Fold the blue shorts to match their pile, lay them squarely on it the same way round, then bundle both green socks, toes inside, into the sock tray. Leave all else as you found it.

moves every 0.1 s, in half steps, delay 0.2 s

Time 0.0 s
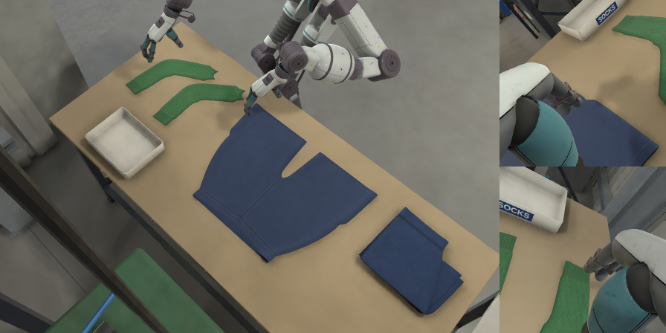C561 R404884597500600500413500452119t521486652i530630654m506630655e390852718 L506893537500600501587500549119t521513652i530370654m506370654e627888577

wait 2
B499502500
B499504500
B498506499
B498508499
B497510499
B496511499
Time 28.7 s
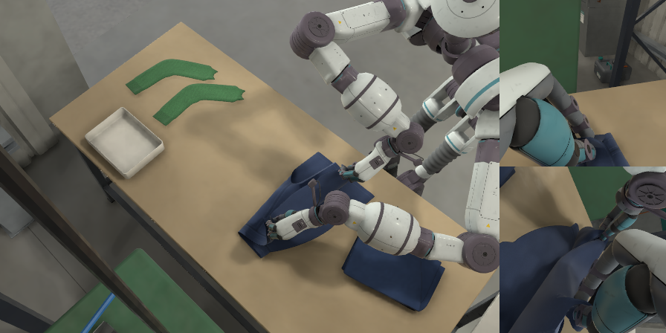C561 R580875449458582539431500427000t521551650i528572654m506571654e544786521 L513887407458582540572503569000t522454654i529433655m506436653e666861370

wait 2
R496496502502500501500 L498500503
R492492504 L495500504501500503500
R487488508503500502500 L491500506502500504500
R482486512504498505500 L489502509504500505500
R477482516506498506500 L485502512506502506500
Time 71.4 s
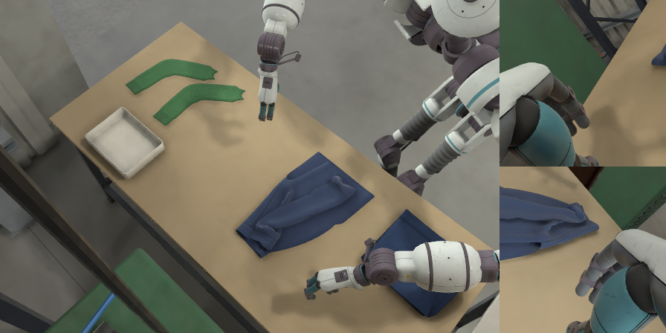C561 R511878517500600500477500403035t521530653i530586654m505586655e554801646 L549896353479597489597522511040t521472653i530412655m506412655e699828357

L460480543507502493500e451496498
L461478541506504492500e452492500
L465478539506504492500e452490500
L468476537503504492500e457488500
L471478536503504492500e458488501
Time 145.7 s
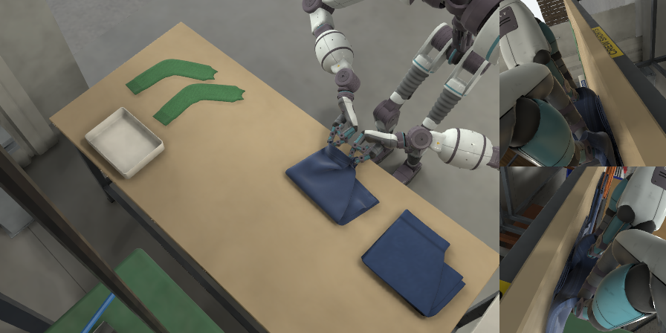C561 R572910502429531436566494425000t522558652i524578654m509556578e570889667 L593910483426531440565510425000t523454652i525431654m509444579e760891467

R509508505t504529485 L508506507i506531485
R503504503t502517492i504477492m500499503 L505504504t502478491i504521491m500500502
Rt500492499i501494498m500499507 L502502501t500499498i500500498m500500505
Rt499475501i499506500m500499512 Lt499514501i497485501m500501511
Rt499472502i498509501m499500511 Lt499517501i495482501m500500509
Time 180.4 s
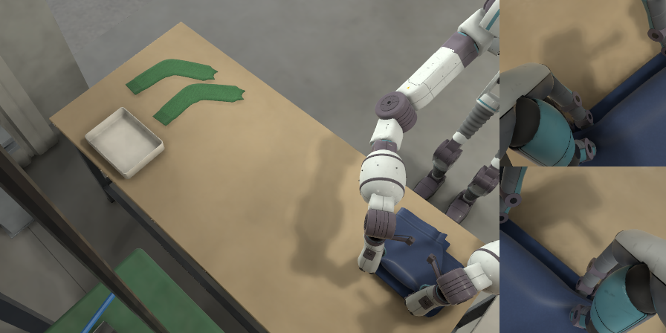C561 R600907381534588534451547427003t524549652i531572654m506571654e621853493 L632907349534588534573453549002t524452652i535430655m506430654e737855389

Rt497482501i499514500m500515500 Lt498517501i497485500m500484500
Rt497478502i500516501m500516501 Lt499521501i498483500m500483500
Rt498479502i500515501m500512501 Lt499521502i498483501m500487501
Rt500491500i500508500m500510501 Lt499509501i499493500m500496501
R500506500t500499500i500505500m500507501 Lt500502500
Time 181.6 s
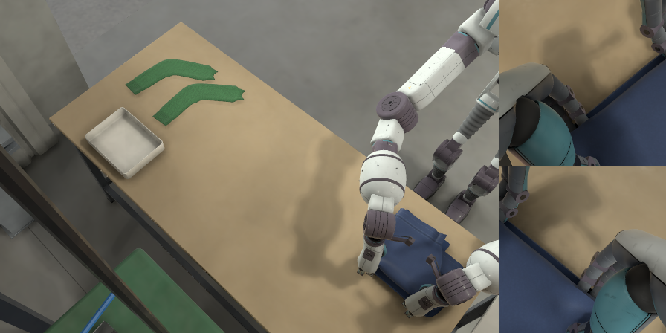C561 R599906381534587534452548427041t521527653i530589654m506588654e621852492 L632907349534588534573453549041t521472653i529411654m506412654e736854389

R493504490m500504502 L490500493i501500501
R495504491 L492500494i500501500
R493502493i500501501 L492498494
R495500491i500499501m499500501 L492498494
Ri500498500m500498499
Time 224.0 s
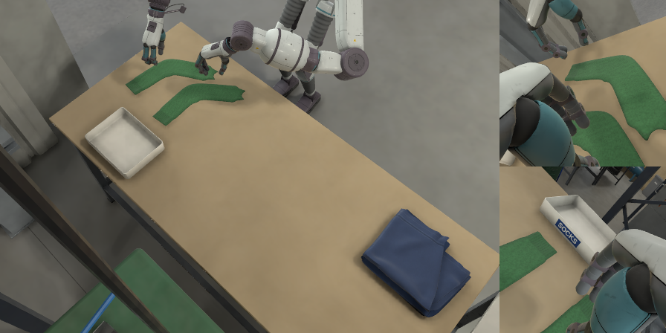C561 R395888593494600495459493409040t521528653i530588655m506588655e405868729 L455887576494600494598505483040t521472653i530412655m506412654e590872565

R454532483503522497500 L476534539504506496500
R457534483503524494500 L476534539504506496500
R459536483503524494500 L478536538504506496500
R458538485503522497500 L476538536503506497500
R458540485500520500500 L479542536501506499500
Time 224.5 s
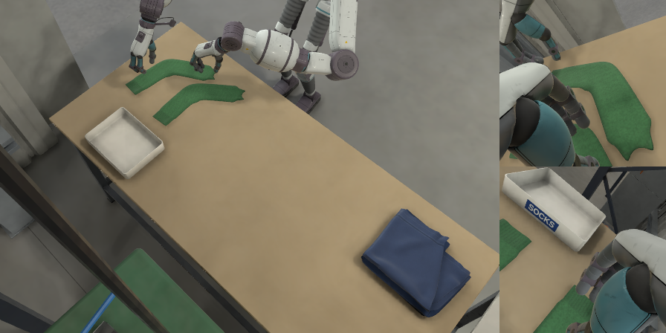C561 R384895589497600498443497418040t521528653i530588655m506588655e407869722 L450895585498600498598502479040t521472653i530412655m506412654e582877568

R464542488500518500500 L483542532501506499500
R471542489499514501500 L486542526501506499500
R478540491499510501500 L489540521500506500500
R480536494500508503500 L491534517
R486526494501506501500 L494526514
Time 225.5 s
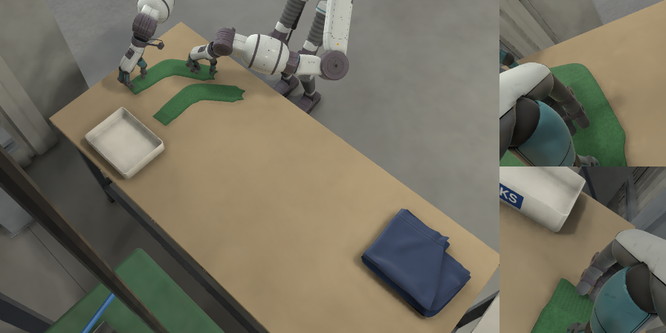C561 R370913583501600500424500435040t521528653i530588655m506588655e411874713 L443912598500600500596500471040t521472653i530412655m506412654e576884574

hold
hold
L499500501
R501502501 L499502501
R501506501 L497506503
R503508503 L497508503
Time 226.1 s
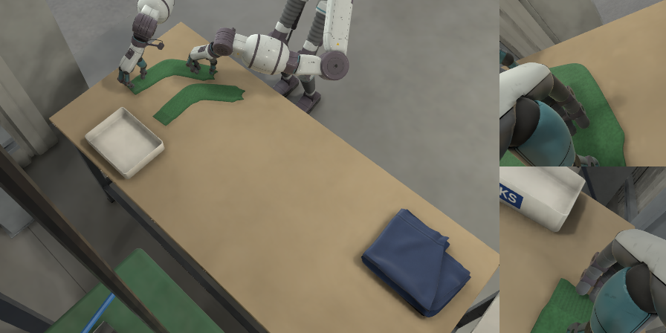C561 R370913583500600500424500435040t521528653i530588655m506588655e411874713 L443913598500600500596500471040t521472653i530412655m506412654e576884574

R501508501 L497510503
R501510501 L496510501
R500510500 L499510501
R500512500 L500510500
R500510500 L500508500
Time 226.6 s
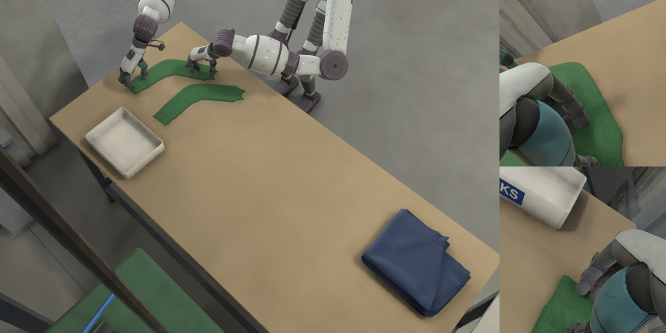C561 R370915584500600500424500435040t521528653i530588655m506588655e412875714 L442915598500600500596500471040t521472653i530412655m506412654e575885575

R501508501 L500506500
R500504500 L500504500
hold
R500500500 L500500500
hold
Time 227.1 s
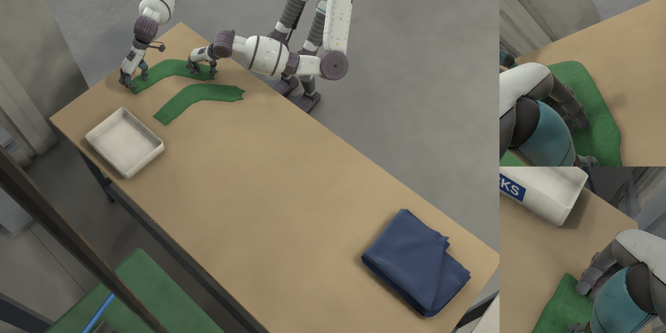C561 R370916584500600500424500435040t521528653i530588655m506588654e412875714 L442916599500600500596500471040t521472653i530412655m506412654e576886575

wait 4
Li500499499
R500504500 L500504500
hold
R500506500 L501504499
R500508500 Li500500501
L499506499
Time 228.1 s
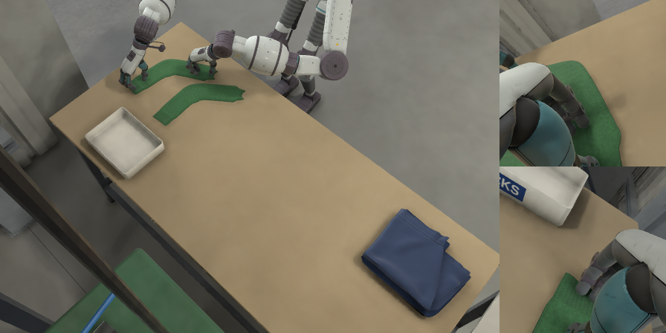C561 R370916584500600500424500435040t521528653i530588654m506588654e412875714 L442916599500600500596500471040t521472653i530411654m506412654e576886575

Rt500499500
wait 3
Rt500502500i500498500m500498500 Lt501498500i500502500m500502500
R501506501t501505500i500497500 L497506500t501495499i500503500m500501500
R503506503t501514497i500491498m500495498 L496506501t501487497i500508498m500503499
R503508503t502525493i500484496m500492497 L494506500t502478495i500514497m500506498
R503506503t503532490i500479494m501489497 L494506500t503471491i500519495m500510497
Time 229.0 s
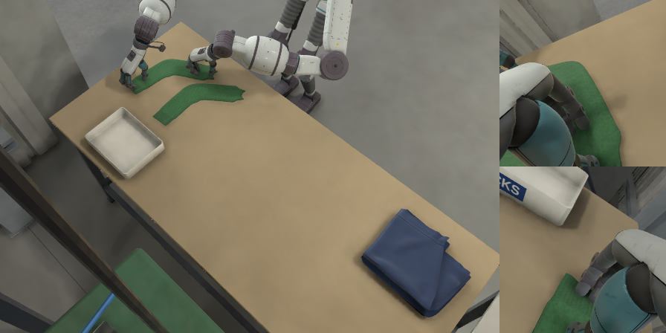C561 R370916584500600500424500435035t521531653i530586654m506587654e412876714 L442916599500600500596500471035t522469653i530414654m506413654e576886576

R504504504m501491498 L494504500t503475491i500517495m500509497
R506502503i500490497m500492499 L496502501t502483494i500513496m500508499
R506504503t501511496 L496502501t501489496i500510497m500505500
R506504503t501509497i499490497m500496500 L496504501i499511497m500504500
R503504503t501508498i499490498 L494506503t500490497i499512497m500504500
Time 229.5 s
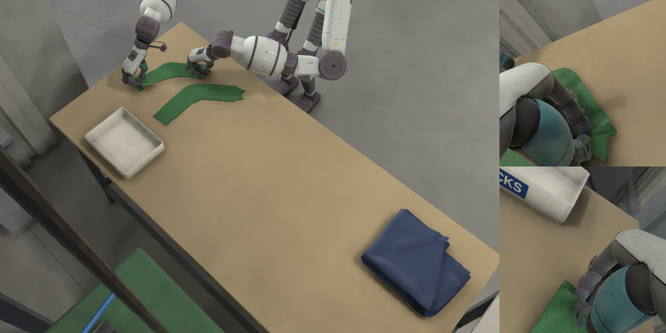C561 R371917585500600500424500435000t523554647i530572651m506574651e413876715 L440917599500600500596500471000t524446647i530428651m506425651e574886576

R503506503 L493506501t500491497i499511497
R503508503m500498500 L493506501t500491497
R504508504t502514494i500485495m500495499 L494506500t502484494i500514495m500504499
R504508504t502520491i500482493m500493498 L494506500t503479491i500517494m500505499
R504508504i499481493 L494506503m500505499
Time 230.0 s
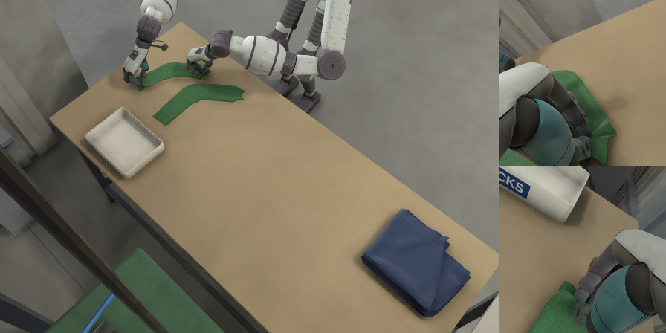C561 R373917586500600499424499434000t523554649i530572653m506571651e413877716 L439917599500600500596500471000t523446649i529430652m506430651e573886576

Rt503521491 L494506503t503478490i499519493m500505499
R503508503i499481492m500494498 L496506501t503482492
R501508501t504522490i500480492 Lt504481492i499518493m501504499
Lt504480491i500519492m501505498
Rt503522490m501494498 L499508499
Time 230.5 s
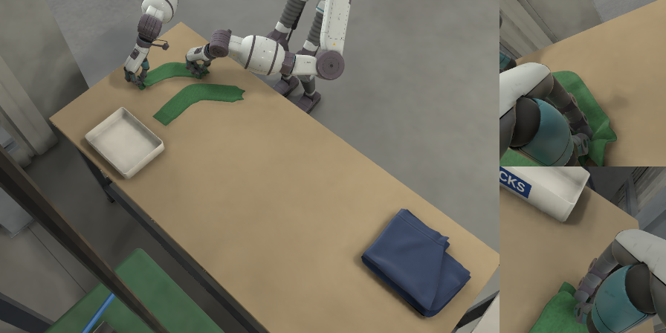C561 R373917587500600499424499435000t522555649i530571653m506568651e413877717 L438917600500600500596500471000t521442648i529432653m506435651e572886576

Rt503523490i499479492m501493498 Lt505479490i501520491
Lm500506498
Rt503524489i499479491m500493497 Li499520491
Rt503525488i499478490m500492496
Lt504480490
R500508500
R500506500 L500506500i496520491
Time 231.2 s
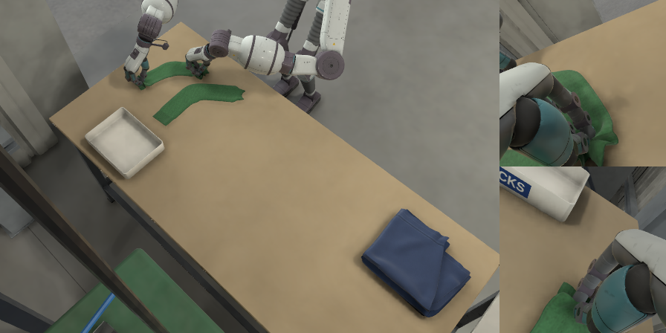C561 R373917587500600499424499435000t522554650i530570654m506567652e413877717 L438916600500600500596500471000t521440648i533432653m506437651e572886576

R500502500 L499502499
R500494497 L500494497
R502484496500498500500 L500484497500498500500t506479490m501505498
R502472493500496500500 L502474496i504523490
R504464493 L503466494500496500500
R506460489503496500500 L504460493t505479490i500523490
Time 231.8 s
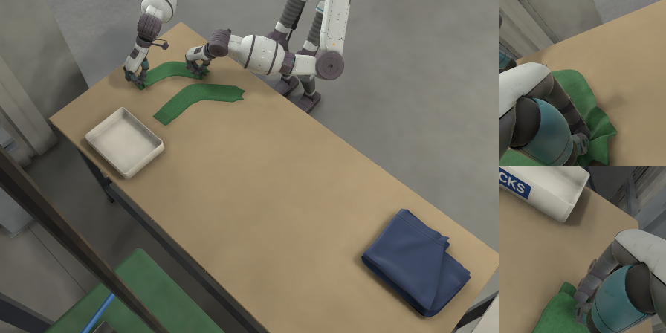C561 R373915586500600500425500434000t522554650i529570654m505567652e412877717 L438915599500600500596500471000t519441648i525430654m506437652e572886576

R510462488503496500500 L509460492499496499500i493517492m500506497
R509472489 L507470493i493514494
R504486496500498500500 L504488496500498500500i495516493
Lt505482491i496518492
L500502500m501508497
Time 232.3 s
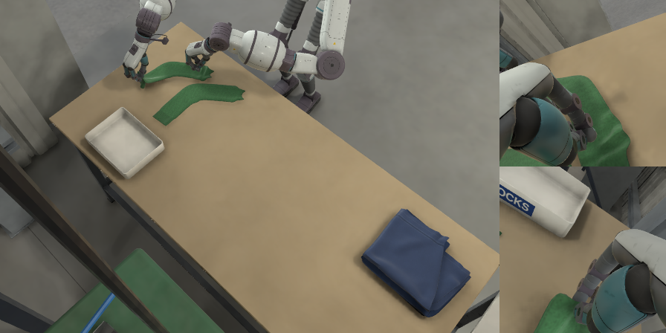C561 R375907584500600501427500432000t522554650i529570654m505567652e411873714 L439906598500600499596500474000t520437647i533436653m506436652e571883573

Lt503487493i495512494m500505497
Lt502493496i498509496m500503499
Lt501500499i499504499m500501500
R500500500 Lt500507502i499500501m500498502
Lt499513503i499495502m500496502
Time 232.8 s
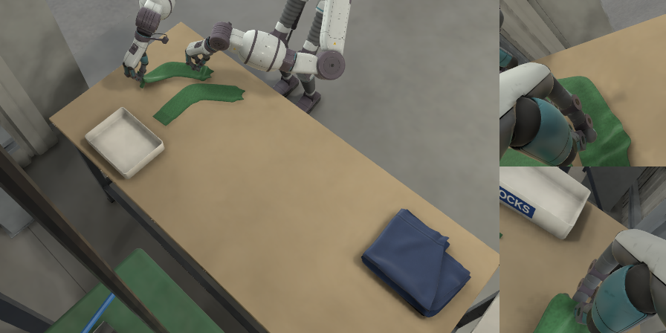C561 R375906584500600501427500431000t522554650i529570654m505567652e411873714 L439906597500600500597500474000t520437647i533437653m505436652e572883573

hold
Lt499510502i500494502m498496502
Lt498519505i501484504m499502496
Lt499537506i499467504m502515476
Lt501551504i495453500m504515454
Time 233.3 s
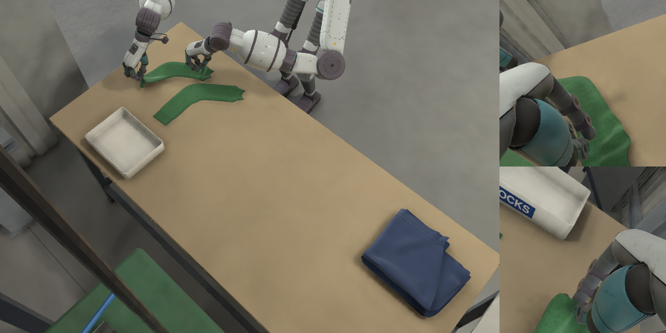C561 R375906584500600501427500431000t522554650i529570654m505567652e411873714 L439906597500600500597500474000t519448649i533431656m504432654e572883573

Lt502552499i494460497m502505450
Lt502533497i492471494m500498468
Lt502515497i494485495m501498488
Lt501507498m501499495
Lt501503499i498495498
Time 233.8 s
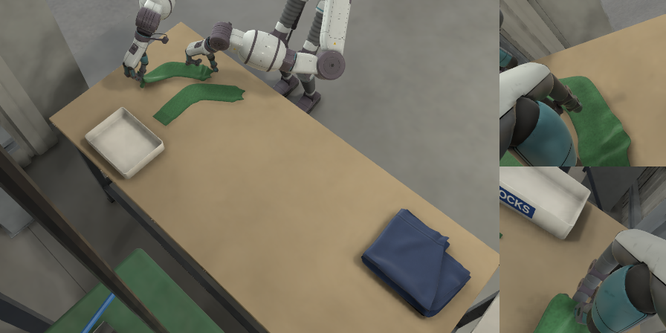C561 R375906584500600501427500431000t522554650i529570654m505567652e411873714 L439906597500600500597500474079t520511653i525376655m507446597e572883573

hold
Lt501492502i498502501m500500499
Lt501489502i499506501
L500502500t500487501i499510501
L500504500t500488500i500510500
L500506500500498500500t500489500i500510500
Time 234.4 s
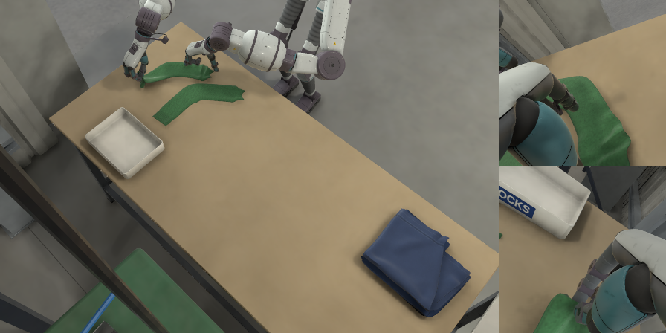C561 R375906584500600501427500431000t522554650i529570654m505567652e411873714 L439906597500600500597500474076t521508653i522376654m508445593e572883573

L499506501t500489500i500510500
L500508503500498500500t500489500i500510500
L499508501t500489500i500511500
L499508501500498500500t500490500i500511500
L499508501t500490500i500511500
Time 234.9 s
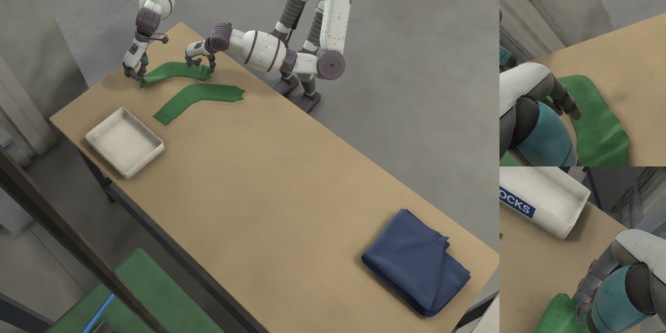C561 R375906584500600501427500431000t522554650i529570654m505567652e411873714 L439907598500600500597500475050t521489653i522393655m508445593e572883574

L500508503500498500500t500491500i500511500
L499508501t500491500i500505500
L499506501500498500500t500498500i500505500
L499508501t500498500i500504500
L499508501500498500500
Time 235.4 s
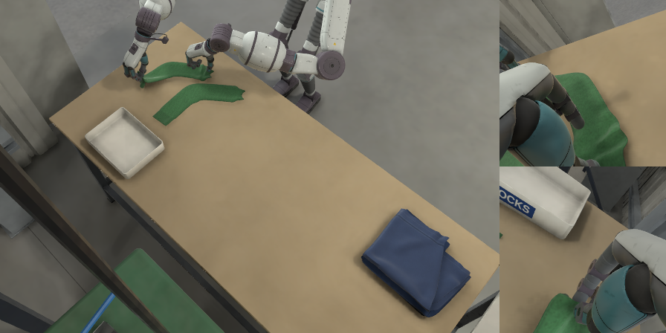C561 R375906584500600501427500431000t522554650i529570654m505567652e411873714 L439909598500600500597500477027t521475653i522409655m508445593e572884575

L499508501t501490498i502511498m500500497
L500508503500498500500t500498500i500501500m500501500
L500506503m500500501
L500506500
L500504500500498500500
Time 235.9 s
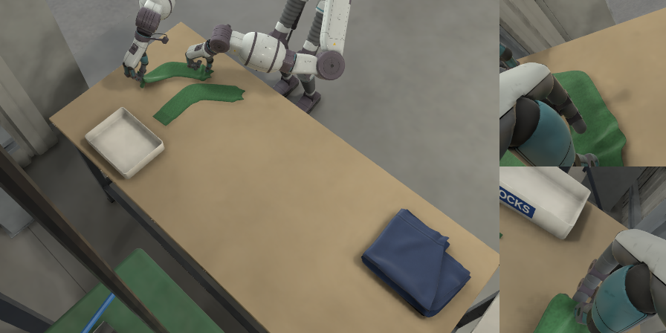C561 R375906584500600501427500431000t522554650i529570654m505567652e411873714 L439911598500600500598500478016t522468652i523418654m508446591e572885575

L500504500
hold
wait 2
L500500500501500501500
L500502500500500503500
L501504501500500503500
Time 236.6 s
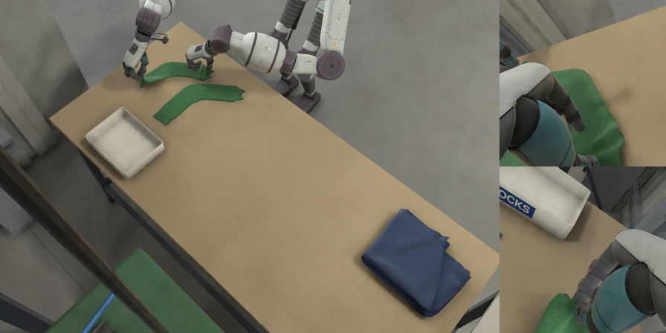C561 R375906584500600501427500431000t522554650i529570654m505567652e411873714 L439912598500600500598500479021t521471653i522413655m508445593e572886576

L500504503501500504500
L499504501501500504500
L500506500501500504500
L500508500501500504500
L501510501501500504500
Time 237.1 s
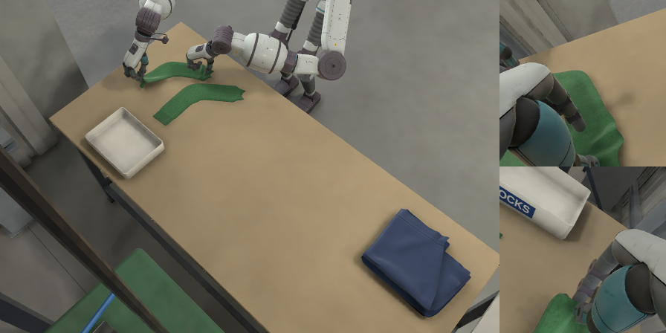C561 R375906584500600501427500431000t522554650i529570654m505567652e411873714 L439913599498600501598502479021t521471653i522413655m508445593e574887577

L500512500501500504500
L501512499
L501512499
L500510500
L500500500
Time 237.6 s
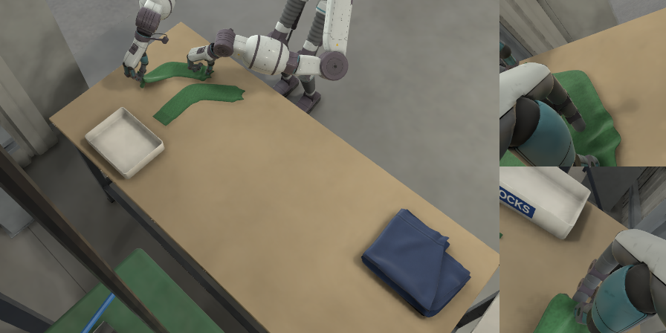C561 R375906584500600501427500431000t522554650i529570654m505567652e411873714 L439915599494600502598506479021t521471653i522413655m508445593e576889578

hold
Lt500501500
hold
hold
hold
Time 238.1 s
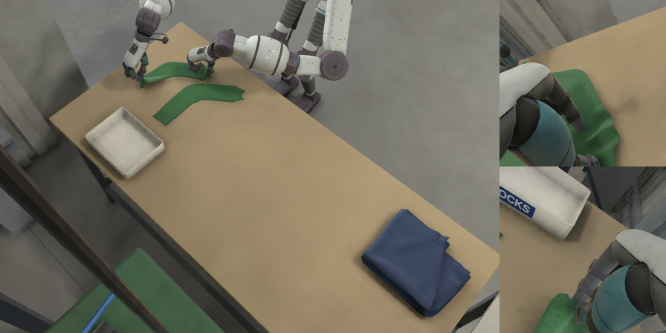C561 R375906584500600501427500431000t522554650i529570654m505567652e411873714 L439916599494600502598506479021t521471653i522413655m508445593e576889578

hold
L500502500
L500504500
L500506500
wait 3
L500508500
hold
L500506500
Li500502500
L497506500
Lt501492499i501509498m500500498
L494506500t502482496i503518495m500501496
L494506500t502472492i504526491
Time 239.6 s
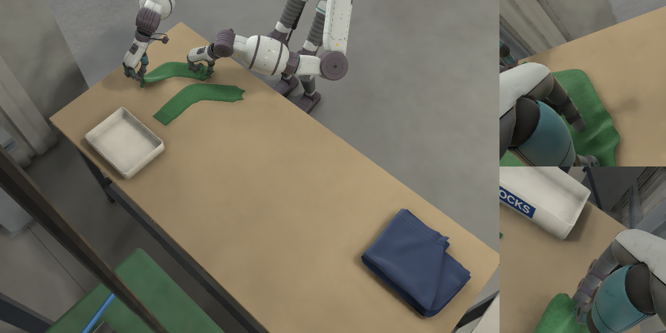C561 R375906584500600501427500431000t522554650i529570654m505567652e411873714 L438916599495600502598506479021t521471653i523415655m508445593e576889578

L493504501t503472491i505525491m500500496
L496502501i503516494m500500496
L496502501m500500496
L496504501t501484494m500500496
L494508503t501484495i502515495m500500496
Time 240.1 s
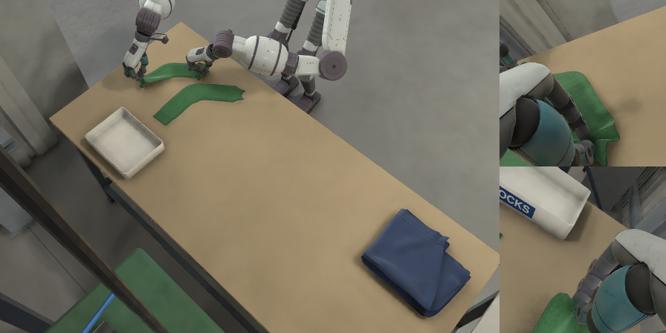C561 R375906584500600501427500431000t522554650i529570654m505567652e411873714 L437917599494600502598506479000t524452650i526433651m508446586e575889578

L496508501t501485495i502515495m500500496
L496508501i502516495m500500496
L494508500t501483494i502516494m500499497
L493508501t502474490i504524489
Lt502472489i504525488m500498499
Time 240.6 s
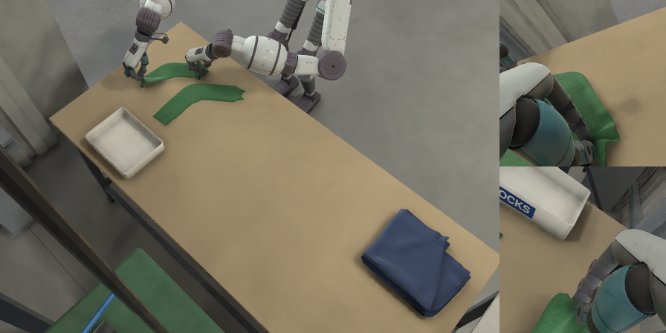C561 R375906584500600501427500431000t522554650i529570654m505567652e411873714 L436917599494600502598506479000t523453650i526433652m509446580e574889579

L496508501t503472488
L496508501t503472488i505527487
L496506501t503471488
hold
Lt503470487i505528486
